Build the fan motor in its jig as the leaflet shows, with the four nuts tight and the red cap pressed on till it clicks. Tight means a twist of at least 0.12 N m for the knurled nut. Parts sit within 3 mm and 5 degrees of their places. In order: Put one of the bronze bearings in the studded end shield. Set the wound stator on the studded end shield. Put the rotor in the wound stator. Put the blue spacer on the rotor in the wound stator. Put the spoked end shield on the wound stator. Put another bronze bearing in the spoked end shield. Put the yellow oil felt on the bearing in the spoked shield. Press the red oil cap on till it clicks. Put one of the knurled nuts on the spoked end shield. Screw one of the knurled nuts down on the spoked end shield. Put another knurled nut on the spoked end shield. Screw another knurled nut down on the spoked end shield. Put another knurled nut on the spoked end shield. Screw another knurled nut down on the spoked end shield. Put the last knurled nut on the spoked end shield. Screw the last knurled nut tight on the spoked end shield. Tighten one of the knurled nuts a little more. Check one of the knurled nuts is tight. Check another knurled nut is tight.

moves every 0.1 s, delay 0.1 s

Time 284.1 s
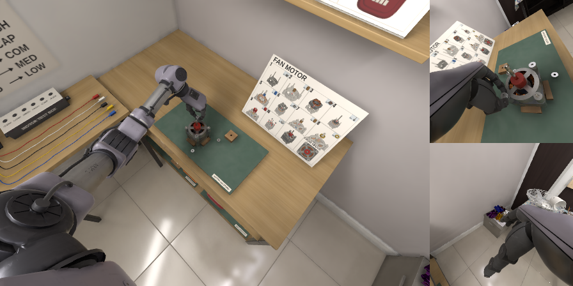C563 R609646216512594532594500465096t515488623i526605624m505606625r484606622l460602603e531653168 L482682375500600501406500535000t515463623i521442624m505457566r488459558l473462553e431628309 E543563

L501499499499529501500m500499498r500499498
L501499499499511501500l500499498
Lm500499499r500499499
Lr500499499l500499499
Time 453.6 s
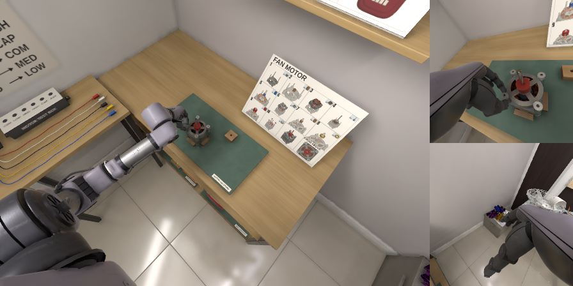C563 R609646216512594532594500465096t515488623i526605624m505606625r484606622l460602603e531653168 L468682362521598495514492401006t514468623i522438624m505455563r488459556l472461552e410644276 E543563

L501500497500445501500i500501500
L502501497500446501500
L503500497500445501500i500501500
L503500497500449502500t501502501i500497501m500502511r500501510l500502508
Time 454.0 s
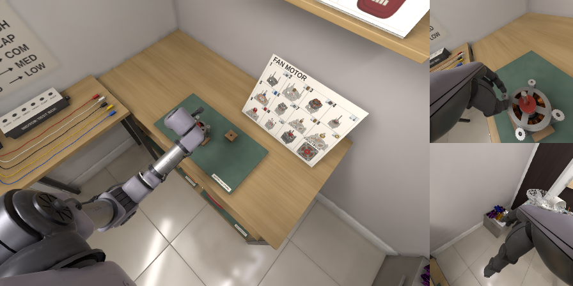C563 R609646216512594532594500465096t515488623i526605624m505606625r484606622l460602603e531653168 L469682361519597512582491443006t514468623i522439624m505455563r488459556l472461552e437650274 E543563

L502500498500469502500i500500501
Li500501501
Li500503500
L500500500500504500500t501495499i500503499
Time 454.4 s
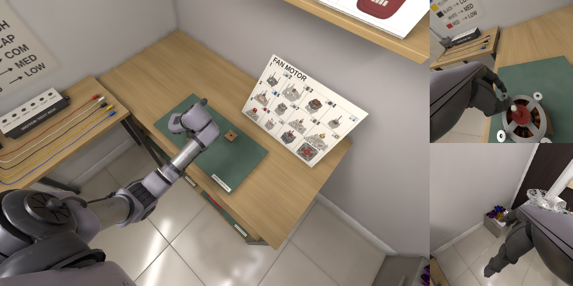C563 R609646216512594532594500465096t515488623i526605624m505606625r484606622l460602603e531653168 L469682361513598517594493467007t515470624i522439625m505457574r489460566l473463560e445649276 E543563

L500499502500523500500t501488497i499509497m500500498r500500498l500500498
L498500503499543500500t500498500i500499500m500499500r500501500l500499500
L496500502500552500500t500499500i500503499
L498500503500553500500t501492498i499508497m500500498r500500499l500500499
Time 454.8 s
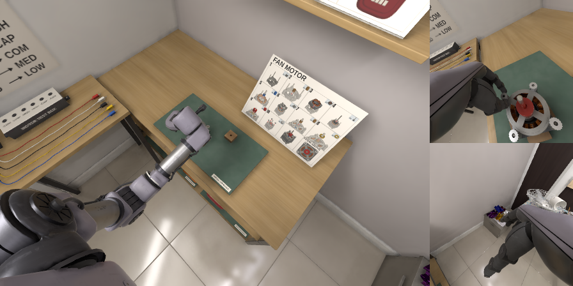C563 R609646216511594532594500465096t515488623i526605624m505606625r484606622l460602603e532653168 L469682362519598507565493424005t515468624i522440625m505456574r489460565l473462559e430650273 E543563

L499500503500554500500t501485495i499515495m500500497r500500497l500500497
L500499503500555499500t501485495i499514495m500500497
L501499503500553499500t502484495i499514495m500500497r500500497l500500498
L501499503500554499500m500500497r500500497l500500498
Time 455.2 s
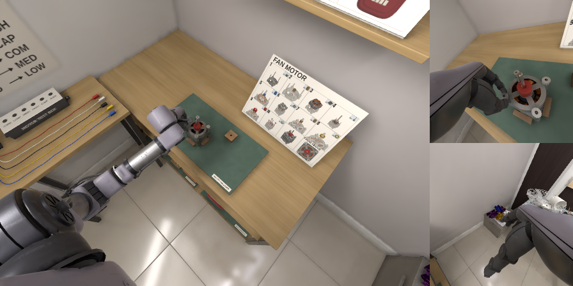C563 R609646216511594532594500465096t515488623i526605624m505606625r484606622l460602603e532653168 L469682362517598491489492401002t514466624i521442625m505456570r489460562l473462556e405640279 E543563

L502499502500553499500m500500497l500500498
L502499502500550499500m500500497r500499497l500500498
L501499502499530498500
L501499501499511498500t504486495m500500497r500499497l500499498
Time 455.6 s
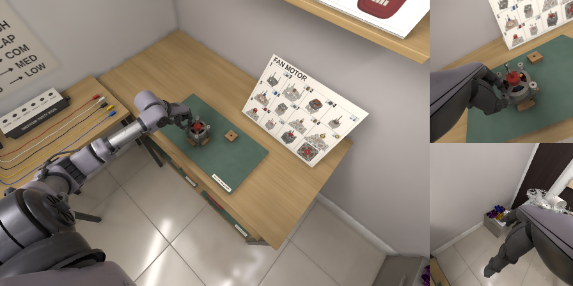C563 R609646216512594532594500465096t515488623i526605624m505606625r484606622l460602603e531653168 L469682363509598481431493428002t514466624i521442625m505456566r488459559l473462554e397629291 E543563

L500499500500502499500
Lt503487496i499513495m500499497r500499498l500499498
Lt502490497i499510496m500499499
L501500500500501500500t501497499i500503499m500500501r500500501l500500501
